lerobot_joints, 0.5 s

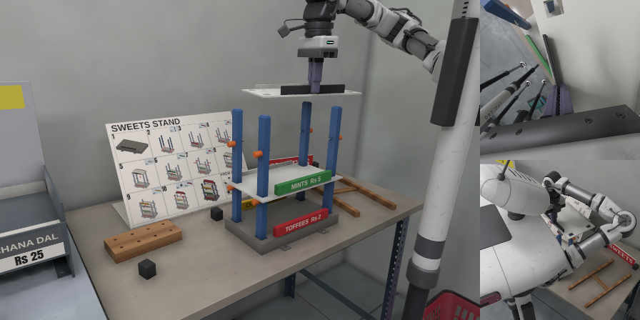R joints 10 108 -65 125 -61 99 24, 422 294 377, 0 0 -100, 99 13 0, 3. Torso joints 663. Base. Camera -376 635 457, 93 -18 -31, -19 -98 1
{"j1.pos": 9.6, "j2.pos": 108.2, "j3.pos": -65.4, "j4.pos": 124.5, "j5.pos": -61.1, "j6.pos": 98.8, "j7.pos": 23.8, "grip.pos": 3, "t1.pos": 662.7, "forward.pos": 0.0, "left.pos": 0.0, "turn_left.pos": 0.0}

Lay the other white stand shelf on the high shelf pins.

{"j1.pos": -1.7, "j2.pos": 108.9, "j3.pos": -67.2, "j4.pos": 125.3, "j5.pos": -61.8, "j6.pos": 96.4, "j7.pos": 18.8, "grip.pos": 0, "t1.pos": 662.8, "forward.pos": -0.2, "left.pos": 0.1, "turn_left.pos": 0.0}
